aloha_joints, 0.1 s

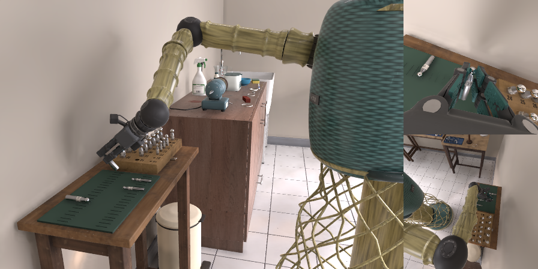R joints 101 26 59 106 42 79 111, 844 -87 118, 71 -30 -64, -31 -95 9, 16. Torso joints 693. Camera 631 942 510, -9 -95 -31, -100 9 0
[1.758, 0.456, 1.021, 1.847, 0.735, 1.374, 1.929, 0.14, 0.693]

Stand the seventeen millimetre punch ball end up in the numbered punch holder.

[1.762, 0.498, 0.956, 1.947, 0.523, 1.435, 2.050, 0.00, 0.693]
